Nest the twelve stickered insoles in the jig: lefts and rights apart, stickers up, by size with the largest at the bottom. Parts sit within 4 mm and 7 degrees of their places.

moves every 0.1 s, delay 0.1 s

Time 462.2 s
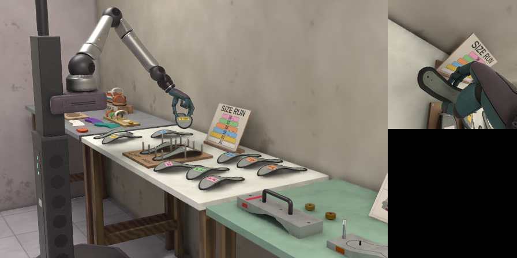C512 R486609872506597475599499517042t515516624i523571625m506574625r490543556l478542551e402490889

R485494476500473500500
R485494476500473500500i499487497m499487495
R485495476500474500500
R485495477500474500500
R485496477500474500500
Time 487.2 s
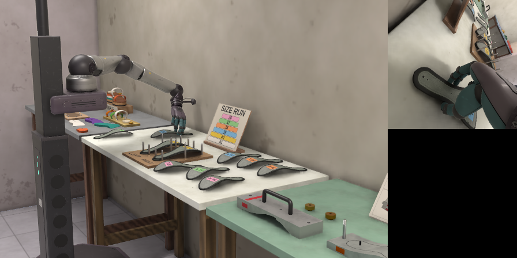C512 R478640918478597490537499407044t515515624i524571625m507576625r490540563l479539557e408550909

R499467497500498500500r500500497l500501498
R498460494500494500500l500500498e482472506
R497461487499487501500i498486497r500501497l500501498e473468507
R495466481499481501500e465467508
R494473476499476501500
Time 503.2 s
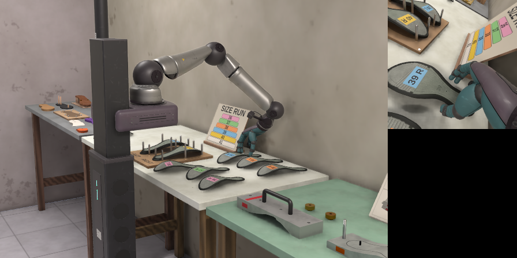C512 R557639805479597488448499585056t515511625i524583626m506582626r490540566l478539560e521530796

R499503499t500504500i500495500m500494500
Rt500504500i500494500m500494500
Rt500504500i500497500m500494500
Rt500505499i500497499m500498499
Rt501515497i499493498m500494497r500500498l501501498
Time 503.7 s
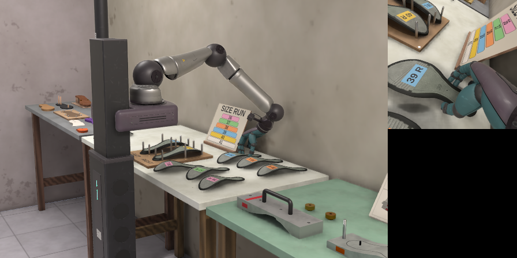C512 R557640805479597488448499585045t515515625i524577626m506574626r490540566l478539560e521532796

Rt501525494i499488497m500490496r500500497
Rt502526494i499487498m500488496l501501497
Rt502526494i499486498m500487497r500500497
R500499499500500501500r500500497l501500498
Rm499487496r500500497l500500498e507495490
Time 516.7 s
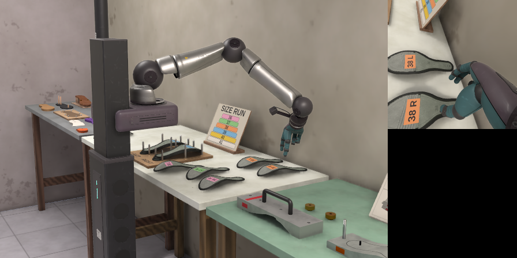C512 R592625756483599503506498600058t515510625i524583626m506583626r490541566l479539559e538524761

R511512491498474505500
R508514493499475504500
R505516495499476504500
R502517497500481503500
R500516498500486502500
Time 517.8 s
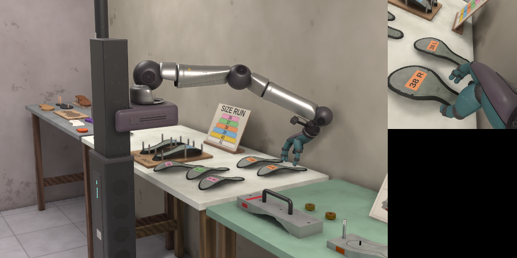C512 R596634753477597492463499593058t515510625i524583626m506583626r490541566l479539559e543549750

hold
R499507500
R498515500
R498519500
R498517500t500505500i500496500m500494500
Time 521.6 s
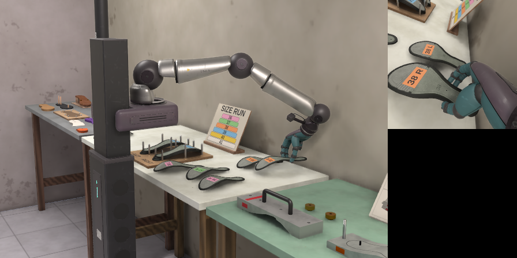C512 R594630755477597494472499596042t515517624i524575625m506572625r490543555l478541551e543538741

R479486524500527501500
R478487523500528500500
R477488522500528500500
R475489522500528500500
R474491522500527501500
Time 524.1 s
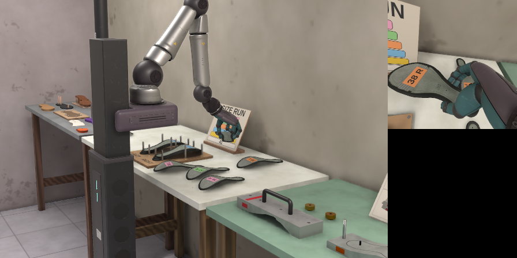C512 R534617791500596527600499504042t516517624i524575625m507572625r490543555l478541551e502481775

R452496507500528499500
R451496506500528500500
R450497506501528500500e446497526
R448497505501528500500e451497519
R447498505501528500500t501527493m499489497e458498514
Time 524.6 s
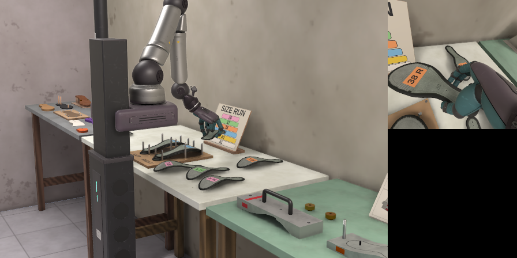C512 R517615795510596525595499468042t517517624i524575625m507572625r490543555l478541551e481480790

R446498505500528500500e466499510
R444499504500528501500e474502507
R443500504500528501500
R442501503500528501500
R443502502500527501500
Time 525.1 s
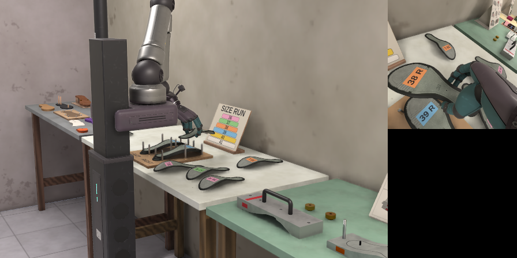C512 R496615797519596521577498436042t515517624i524575625m506572625r490543555l478541551e468479794

R445503502500526500500
R453505501500522500500
R464507501500517500500
R477507500500511501500
hold
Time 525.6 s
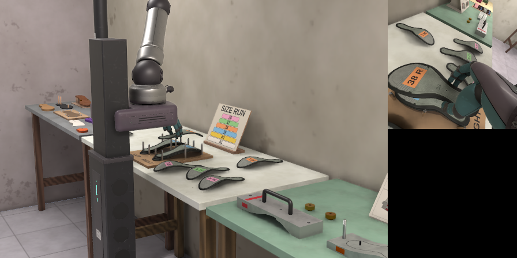C512 R478617797525596514555498416042t515517624i524575625m506572625r490543555l478541551e464483799

R495502499
hold
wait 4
R501499499
R502500499501500499500
hold
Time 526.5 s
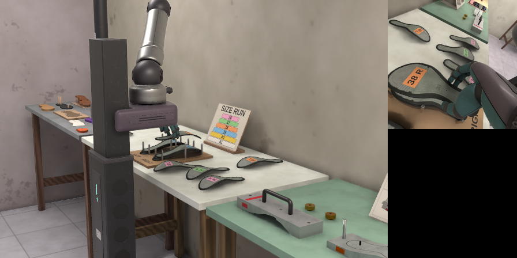C512 R476618797524596513552499414042t515517624i524575625m506572625r490543555l478541551e464484800

hold
hold
hold
R499503498501500498500t503525495i499488498m499490498
R498507497503499497500t502521496i499489498m499492498
R498513497503499496500t502519496i500490498
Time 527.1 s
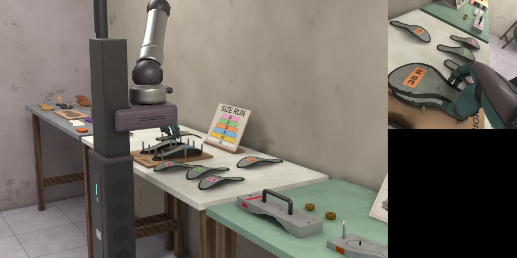C512 R477618797525596514552499414042t515517624i524575625m506572625r490543555l478541551e464485801

R498518497503499497500t502517497i500491499m500493499
R499521498t502516498m500494499
R500522499t501515498i499492499
R500524499t501514498e490523518
R500524499m500495499
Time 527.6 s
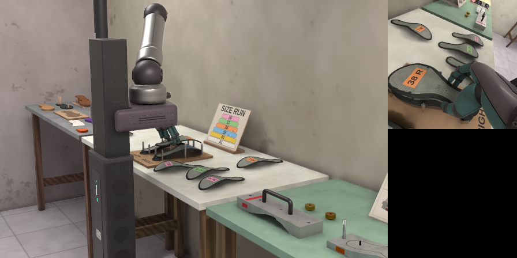C512 R476625797528594517552499415043t516516625i524576626m506573626r490543555l478541551e460491807

R500520498i500493499
R500514499t501510499i500494499m500496499
R500508499t500503500i500498500m500499500
R500504499t500499500i500501500m500501500
Rt500497500i500503500m500503500
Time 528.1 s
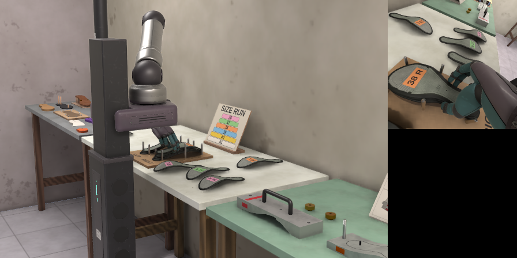C512 R476632797528594517552499415044t516515625i524576626m506573626r490543555l478541551e457498812

Rt500496500i500505500m500505500
Rt500493500i500507500m500510500r500498504l501499504
Rt500497500r500499503l500499503
Ri500502499m500505499r500498506l501498506
Rm500501499l500500503
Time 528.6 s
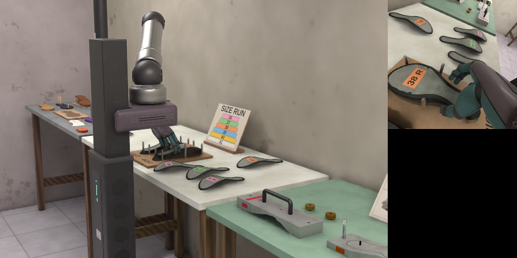C512 R476632797528594517553500415059t515509625i524583626m506583626r490542558l478541554e457498812

R500499499l500500503
R500491499t500501500r500500502l500500502
R500481499r500500502
R499470502501498500500r500500502
R499465508502495500500r500500502l501500501
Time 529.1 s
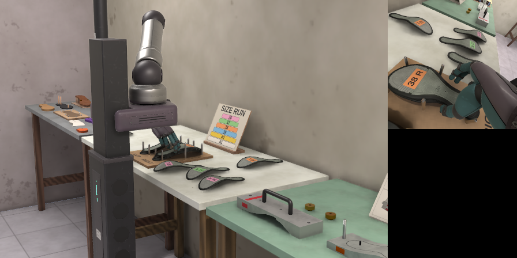C512 R476630797528594517553499415058t515510625i524583625m506584625r490540564l478540558e457496811

R500467519502488500500r500500502
R502472528503482499500
R505479534503477499500
R509485535504475498500
R514490533503473498500
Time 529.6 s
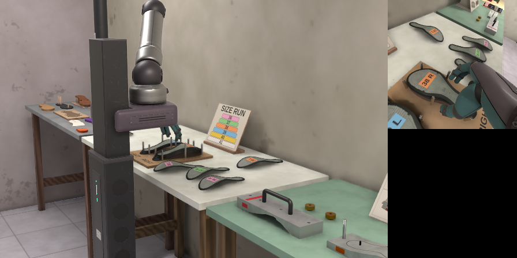C512 R477619805525594523565501424058t515510625i524583625m506584625r490540566l479540559e458486802

R518493529503473497500
R522494525502473497500
R524496521502473496500
R527497517501473495500e496499499
R530498514501473495500e499501502
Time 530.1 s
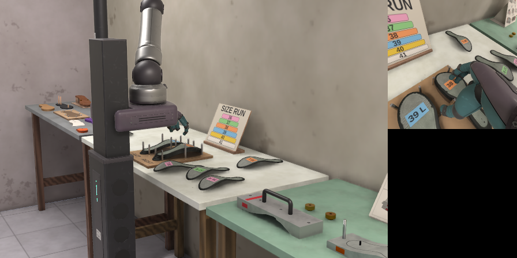C512 R483616817518592534588501452058t515510625i524583625m506584625r490540566l479540559e457483799

R532498511500473494500
R533499508499473494500
R534500505498473494500
R536500502498473494500
R536500500498473494500
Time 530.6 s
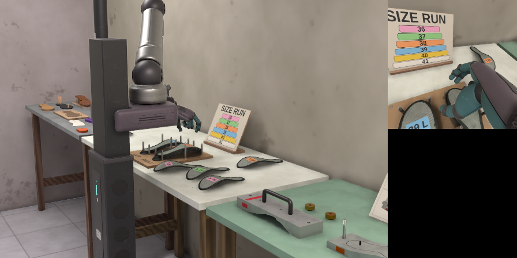C512 R495616822511591539599494485058t515510625i524583625m506584625r490540566l479540559e459484801

R537501498497473494500
R537501496497473494500
R537502495497473494500
R537502492497473495500
R537502491496473495500
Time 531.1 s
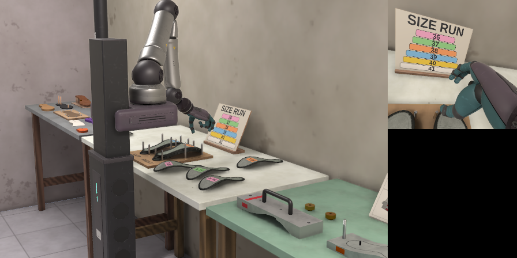C512 R509616822505592538597486521058t515510625i524583625m506584625r490540566l479540559e473487801

R537502489496473495500
R537502488496473495500
R537502486496473496500
R537502485495472496500
R537503483495472497500
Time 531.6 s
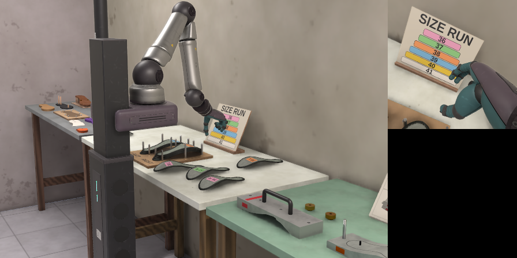C512 R524617819498594533582482554058t515510625i524583625m506584625r490540566l479540559e491489795

R536504482495472497500
R536504481495473498500e532508479
R536504480495473498500e529510483
R535504479495473498500
R535504478495473499500
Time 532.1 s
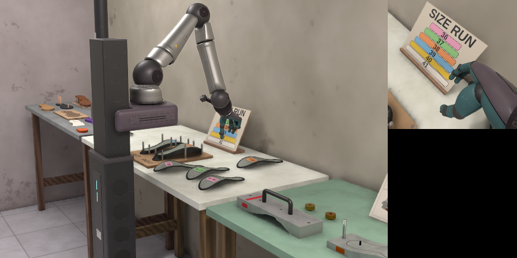C512 R538619812491596525557484581058t515510625i524583625m506584625r490540566l479540559e505491787

R534505477495472499500
R535505477496472500500
R534506476496472500500
R534507475496473501500
R533507474496473501500
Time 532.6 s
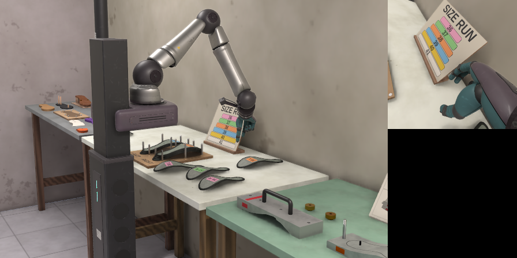C512 R551621804485598515524489596058t515510625i524583625m506584625r490540566l479540559e515498782

R533508474496473501500
R532509473496473502500
R532510472496473502500
R532511471497473503500
R531513471498473503500
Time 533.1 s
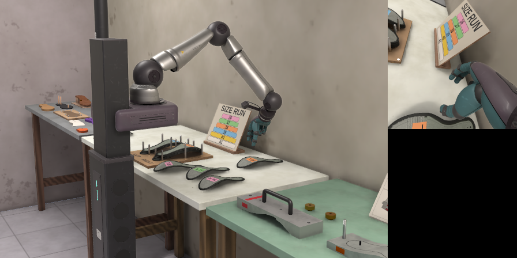C512 R564624794480598504489494599058t515510625i524583625m506584625r490540566l479540559e525510780

R530516471498474503500
R526518474499477503500
R520518479499482502500
R513517486499488501500
R507512492
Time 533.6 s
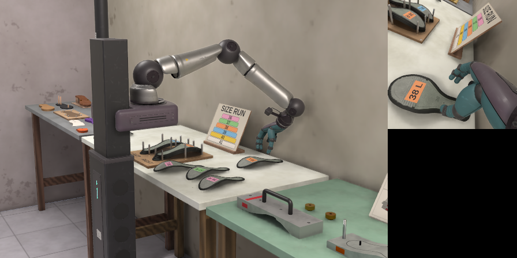C512 R575630784476597494457495590058t515510625i524583625m506584625r490540566l479540559e534528774

R503507496500497500500
hold
hold
hold
R499499500
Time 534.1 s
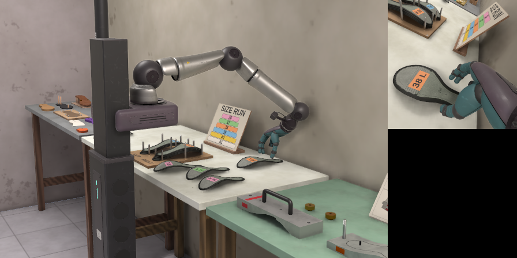C512 R577634782476597492452495588058t515510625i524583625m506584625r490540566l479540559e536533773

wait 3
R498499500
hold
hold
R499499500
hold
hold
R499507500
R499515499
R498519499
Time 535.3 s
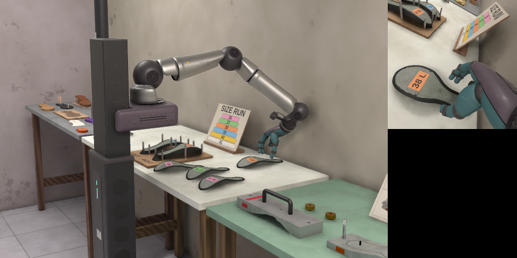C512 R577634782476597492452495588058t515510625i524583625m506584625r490540566l479540559e536533773

R499517499t500504499i500494500m500495500
R499511500
R499507500t499504500i500495500m500495500
Rt499504500i500501500m500495500
Rt499500500m500495500
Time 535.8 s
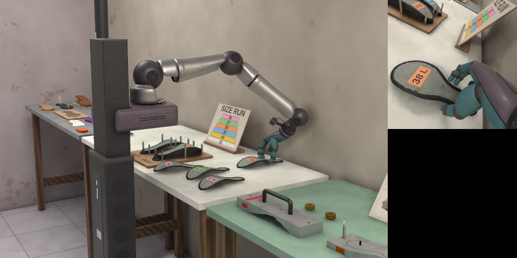C512 R577639782476597492452495588050t515514624i524579625m506578625r490540566l479540559e537538772

Rt500499500m500495500
Rt500501500m501500500
Rt501512499i499495500m500497499r500500499l500500499
Rt502522497i499490499m500493498r500500497l500500497
Rt502527495i499487499m499488497
Rr500500497l501500498
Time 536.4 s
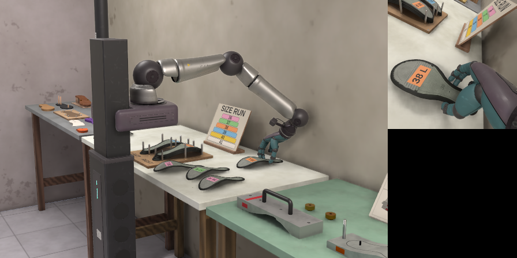C512 R577640782476597492452495588046t515516624i524579625m506575625r490540565l479540558e537538772

Rt502526494i499485498m499486496r500500497l501501498
R499500499l500500498e504498491
Rt503526494r500500497l500500498e506493482
Re509490473
Ri499486498r500501497l500501498e509490470
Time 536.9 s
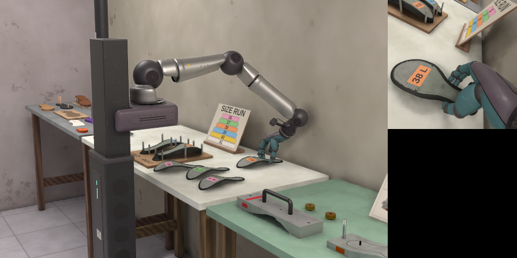C512 R577640782476597492452495588044t514517624i524578626m506574625r491540560l479540554e538537770

Re508492471
Re507493470
Rr499501498l500501498e507495468
R500493500
R500484500
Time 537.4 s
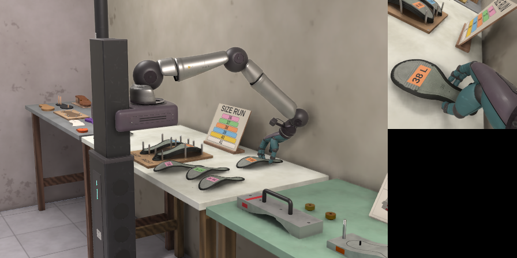C512 R577640782476597492452495588044t515517624i524578626m506574625r490541557l479541552e541533759

R497468501500502500500r500502499e496472492
R493453502500505500500
R485448504500511500500
R477450507500517500500
R470459510500522500500
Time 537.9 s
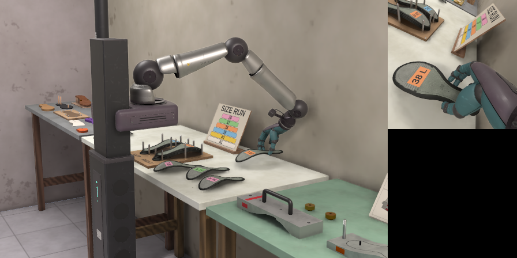C512 R575629782476597493456495590044t515517624i524578626m506574625r490543555l478542551e539521755

R466467512500525501500
R464474512500527501500
R464479512500527501500e473454491
R463482511500527501500
R463484512500527501500
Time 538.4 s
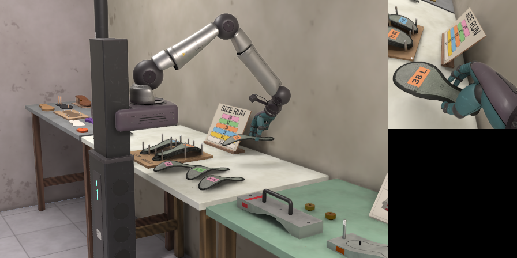C512 R563616787475597501486495599044t515517624i524578626m506574625r490543555l478542551e529500753

R463486512500527501500
R464488512500527500500
R464489512500527500500
R463490511500528500500
R463491511500528501500
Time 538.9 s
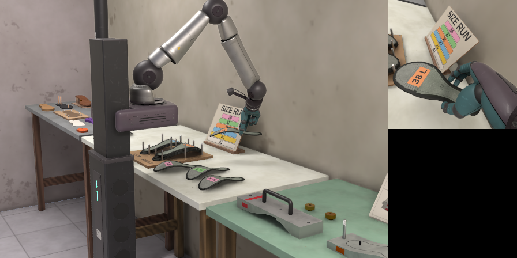C512 R550611792477597510522495597044t515517624i524578626m506574625r490543555l478542551e519486750

R463492511500527501500
R463493511500527501500
R462494512500527500500
R462494512500527501500
R462495511500527501500
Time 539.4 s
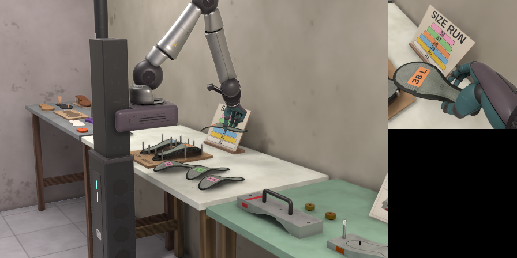C512 R537608798481596519555495583044t515517624i524578626m506574625r490543555l478542551e509477748

R463496511500528501500
R463496511500528500500t502527494m500488497
R464497511500528500500
R464497510500528500500
R465497510500529500500
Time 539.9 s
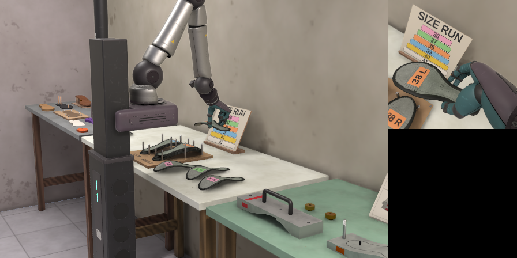C512 R522606803488596524581495559044t515517625i524578626m506574625r490543555l478542551e498472761

R464498510500528500500
R464498510500528500500
R463499511500528500500
R463499511500528500500
R463499511500528500500
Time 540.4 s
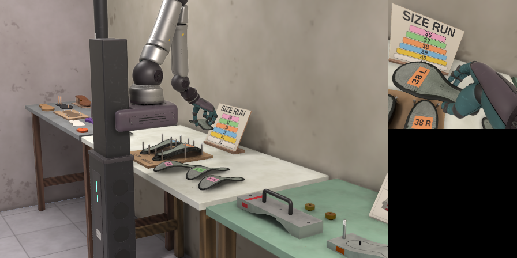C512 R509606808498596527597495526044t515517625i524578626m506574625r490543555l478542551e481471776

R463500511500528500500
R462501511500528500500
R462502511500528500500
R462503511500528500500
R462503511500528501500
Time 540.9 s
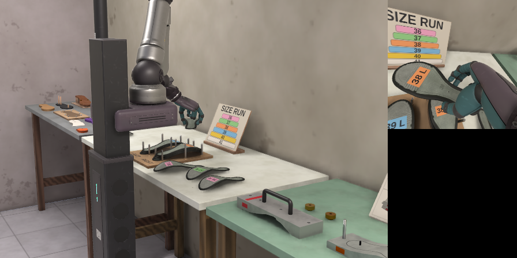C512 R496606813508596526599494490044t515517625i524578626m506574625r490543555l478542551e466472785

R462504511500528501500
R462504511500528501500
R463505512500528500500
R463506512500528500500
R463507512500528500500
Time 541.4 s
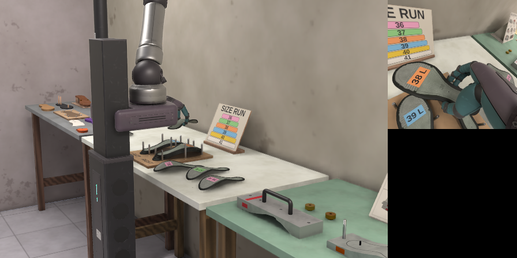C512 R482607818517596522589495454044t515517625i524578626m506574625r490543555l478542551e461477792

R463509512500528500500
R463510513500527500500
R465514513500526500500
R466517512501525500500
R473518509501520500500
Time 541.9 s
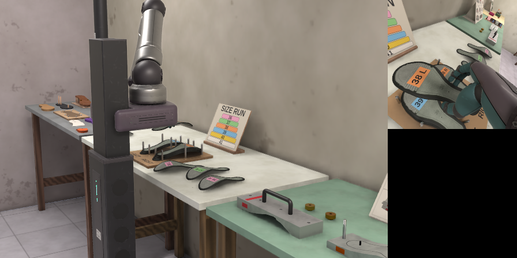C512 R468611823524596514566494425044t515517625i524578626m506574625r490543555l478542551e458486802

R481518506501514500500
R490514503500508500500
hold
hold
hold
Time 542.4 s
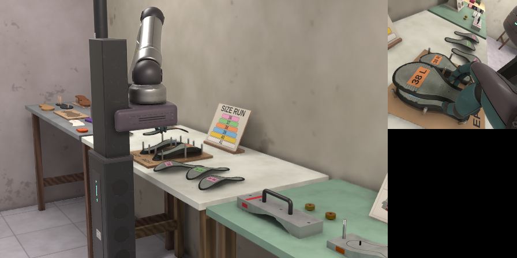C512 R461617826527596509551494414044t515517625i524578626m506574625r490543555l478542551e456494809

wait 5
R500499498
hold
hold
hold
R500504499501499500500t502524495i499488498m499489498
R499509498502499499500t502521496i500490498m499491498
R499515498502498499500t502519496i500491498m499492498
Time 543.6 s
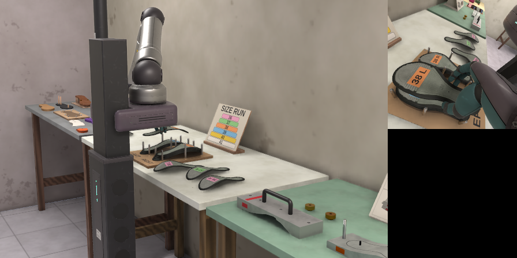C512 R461618826527596510551494414044t515517625i524578626m506574625r490543555l478542551e456494809

R499518498t502517497m499493498
R500520498t501515497i499492499
R500521499m500494498
R500522499t501514498i500493499
R500523499501500500500m500495499
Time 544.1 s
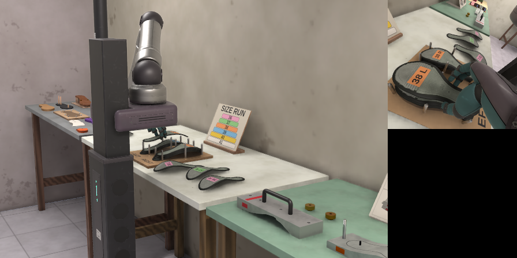C512 R461624826528595511552495415045t515516624i524578625m506574625r490543555l478542551e455499813

R500518499
R500513498t501510499i500495500m500496500
R500507499t500503500i500498500m500498500
R500504499t500499500i500501500m500501500
R500502499t500497500i500503500m500503500
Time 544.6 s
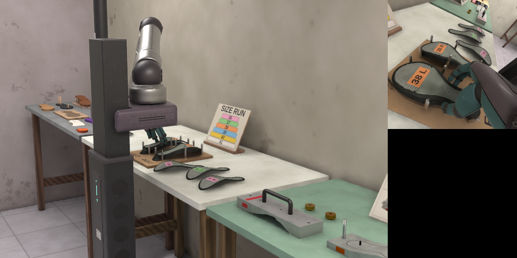C512 R461631826528595512552496415046t515515624i525579625m506574626r490543555l478542551e454504816

Rt500496500i500505500m500505500
Rt500495500i499505500m500508500r500498504l500498504
Rt500497500i499502500r500499503l500499503
Rt500499500r500498506l501498505
Ri500499500
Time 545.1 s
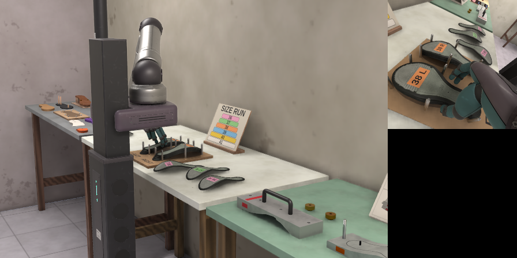C512 R461632826528595512552496415059t515510624i524584625m506583626r490542558l478540553e454505816

R500498499r500500502l500500502
R500492499r500500502l500500502
R500484499r500500502e498488493
R500470499l501499502
R500460499r500500502l500500502
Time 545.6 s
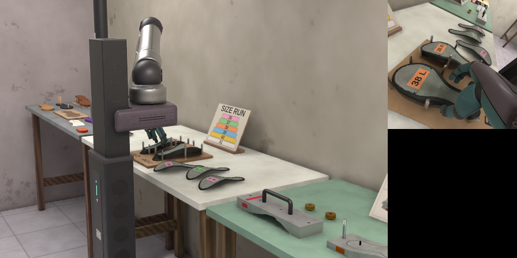C512 R461630826528595512552496415059t515510624i524583625m506584626r490541563l478539558e454503815

R500460499
R500467499r500500502l500500501
R500480499r500499501
R500489499
hold
